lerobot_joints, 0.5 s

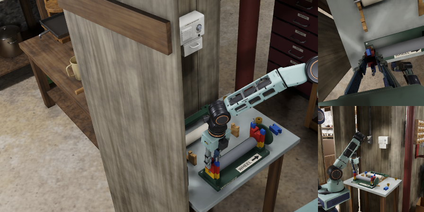R joints 15 40 65 108 -48 57 62, 448 253 881, 11 2 -99, 14 -99 -1, 29. Torso joints 269. Base. Camera -433 871 2114, 69 -32 -65, -48 -87 -8
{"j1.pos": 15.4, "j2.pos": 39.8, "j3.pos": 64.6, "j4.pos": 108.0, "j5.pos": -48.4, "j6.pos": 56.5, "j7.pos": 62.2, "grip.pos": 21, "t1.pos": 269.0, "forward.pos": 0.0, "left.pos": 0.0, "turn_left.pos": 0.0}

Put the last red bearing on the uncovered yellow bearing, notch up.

{"j1.pos": 15.9, "j2.pos": 39.8, "j3.pos": 64.8, "j4.pos": 108.3, "j5.pos": -48.3, "j6.pos": 55.9, "j7.pos": 62.1, "grip.pos": 33, "t1.pos": 268.8, "forward.pos": 0.1, "left.pos": -0.2, "turn_left.pos": 0.0}
